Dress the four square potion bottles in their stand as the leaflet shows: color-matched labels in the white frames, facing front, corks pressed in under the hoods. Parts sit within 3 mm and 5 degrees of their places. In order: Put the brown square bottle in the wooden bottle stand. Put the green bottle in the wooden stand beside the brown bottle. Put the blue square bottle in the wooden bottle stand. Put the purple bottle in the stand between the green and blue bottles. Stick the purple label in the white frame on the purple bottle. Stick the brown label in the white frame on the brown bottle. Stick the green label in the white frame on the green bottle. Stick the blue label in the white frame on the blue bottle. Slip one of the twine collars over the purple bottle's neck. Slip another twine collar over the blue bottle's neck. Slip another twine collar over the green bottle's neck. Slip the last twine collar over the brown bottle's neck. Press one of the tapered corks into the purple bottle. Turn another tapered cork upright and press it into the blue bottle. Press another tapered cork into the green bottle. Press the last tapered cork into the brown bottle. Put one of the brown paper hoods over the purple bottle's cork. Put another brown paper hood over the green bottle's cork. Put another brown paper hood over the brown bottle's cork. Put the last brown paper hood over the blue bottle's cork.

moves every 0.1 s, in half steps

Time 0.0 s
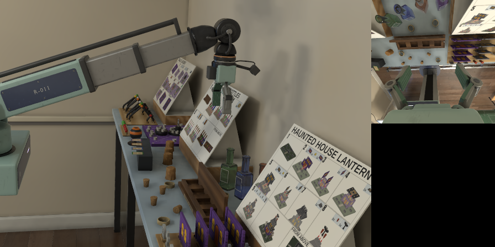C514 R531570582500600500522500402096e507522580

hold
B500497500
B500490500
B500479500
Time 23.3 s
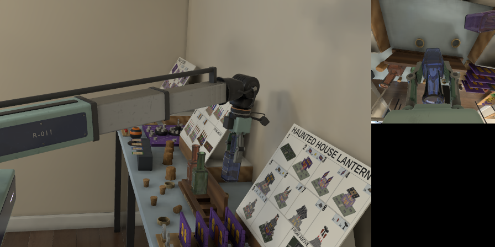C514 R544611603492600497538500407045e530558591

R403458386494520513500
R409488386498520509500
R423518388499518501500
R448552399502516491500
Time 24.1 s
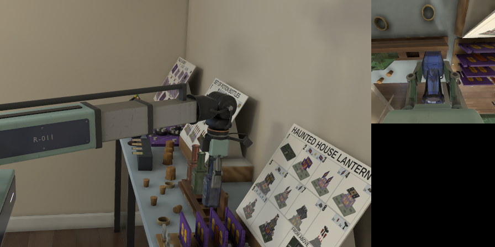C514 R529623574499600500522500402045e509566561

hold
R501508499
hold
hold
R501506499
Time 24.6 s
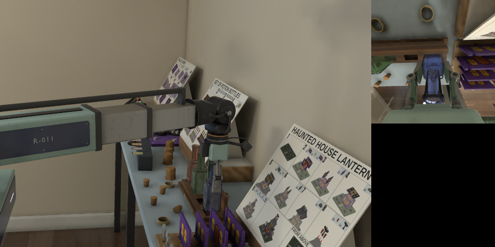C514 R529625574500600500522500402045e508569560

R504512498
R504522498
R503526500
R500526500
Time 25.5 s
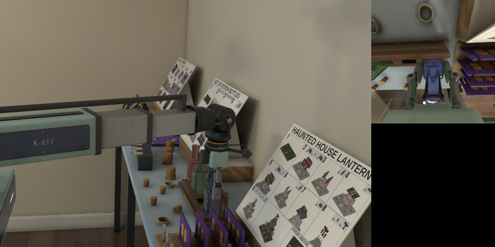C514 R530631573500600500522500402045e509574560

hold
hold
hold
hold
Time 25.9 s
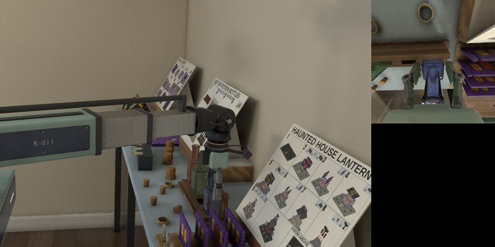C514 R530631573500600500522500402059e509574560

hold
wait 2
R500480500
R503460500
R517442505500498497500
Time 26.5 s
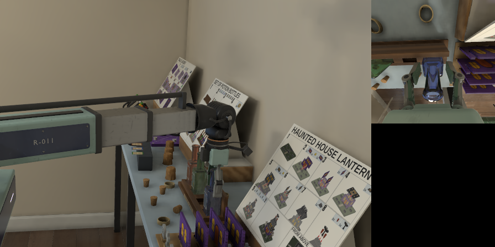C514 R530627573500600500522500402059e509572560

R537436509501496496500
R579436520502488491500
R616436526504480487500
R646436529505474483500
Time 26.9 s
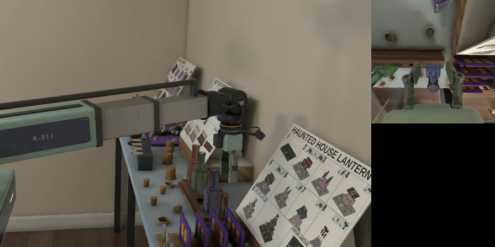C514 R543617577505600502529500404059e517563562

R659438527506470481500
R661442521507468480500
R654454514509468481500
R625478507506474484500
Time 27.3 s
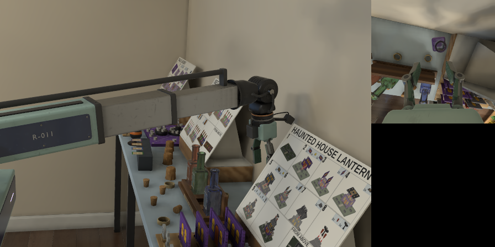C514 R569608580514599508546500411059e537555564

R588498501505482488500
R548508497
R520508499
hold
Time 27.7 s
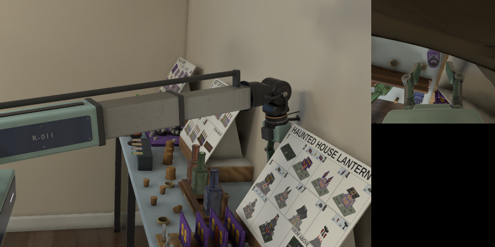C514 R577608580518598510551500414059e545555563

hold
hold
R500512500
R501526499
R501552499
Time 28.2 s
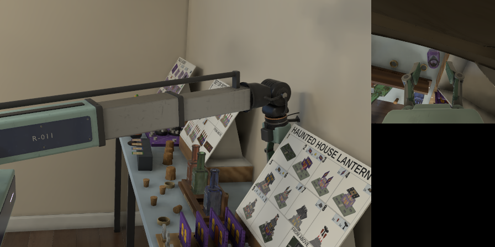C514 R577610580518598510551500414059e545557563

R501572499
R500586500
R500586500
R500580500
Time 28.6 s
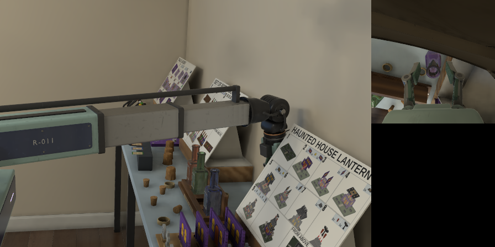C514 R577623580518598510551500414059e545568563

R500570500
R500554500
R500538500
R500522500
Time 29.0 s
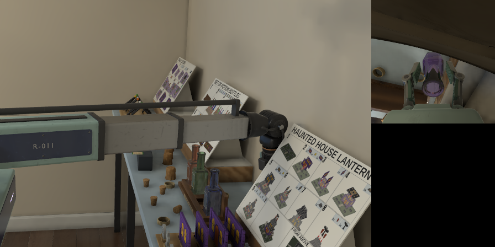C514 R577633580518598510551500414059e545577563

hold
hold
hold
R500500500500500500471
hold
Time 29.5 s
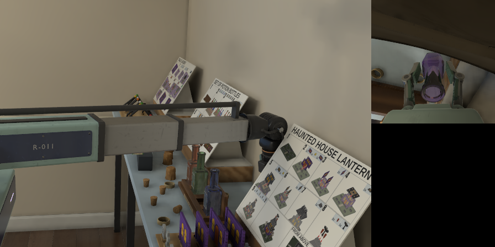C514 R578634580518598510551500414059e545578563

hold
hold
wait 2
R500496500
R497482500
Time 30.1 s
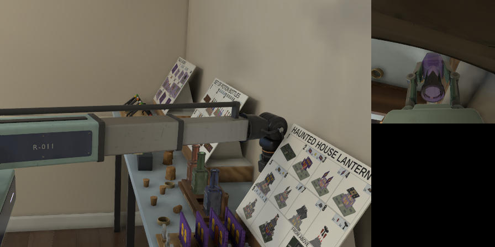C514 R578634580518598510551500414045e545578563

R490462505500502500500
R464436513500506503500
R433416526497510506500
R397410537495514509500
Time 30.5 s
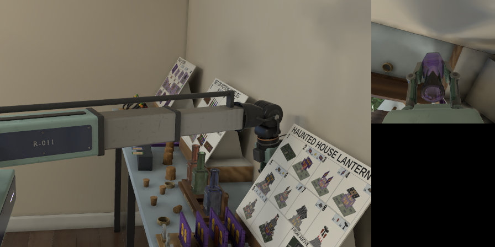C514 R571624583516598509548500412045e542570564

R375408544493518510500
R358418542495520512500
R351428538495522512500
R343446531496522513500
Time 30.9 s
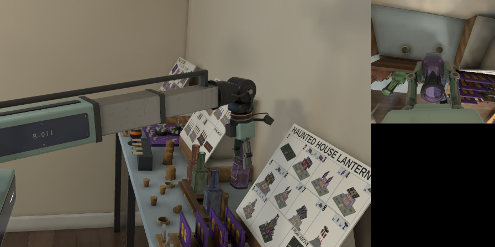C514 R548610589511599504537500407045e524557572

R344466524496522513500
R363496514499520507500
R393526509500518500500
R434564508502514489500
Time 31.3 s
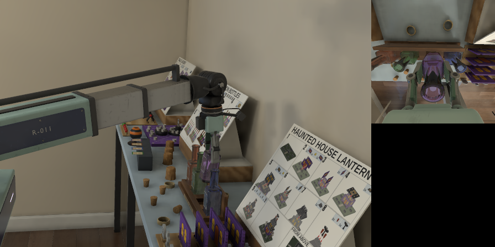C514 R528609592508600502527500404045e504555575

R466588507505512480500
R489588506505508480500
R499574504505504486500
R503544503502502491500
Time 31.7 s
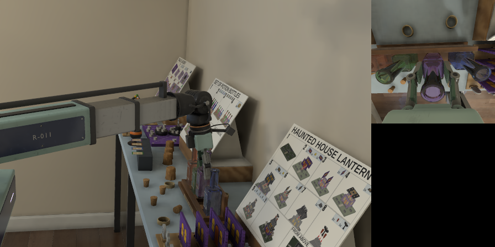C514 R524624593519598504522500402045e495568574

hold
hold
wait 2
R501504501
R504510501
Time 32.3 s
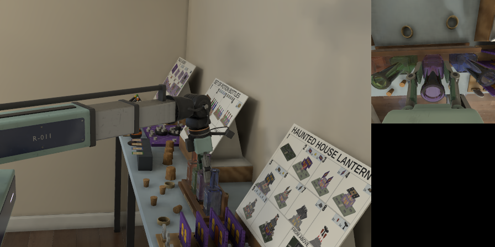C514 R524625593520598504522500402045e494570574

R504520501
R504526501500498500500
R503524500
R500518500
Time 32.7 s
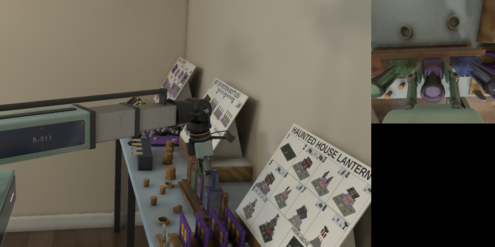C514 R525629593520598504522500402045e495573574

R500512500
hold
hold
hold
R500500500500500500513
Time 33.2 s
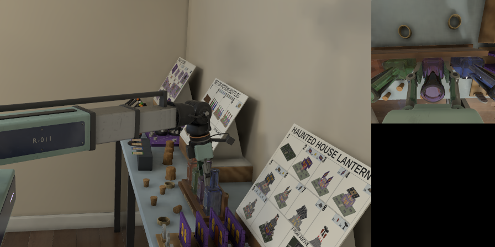C514 R525631593520598504522500403045e495575574

hold
hold
hold
hold
hold
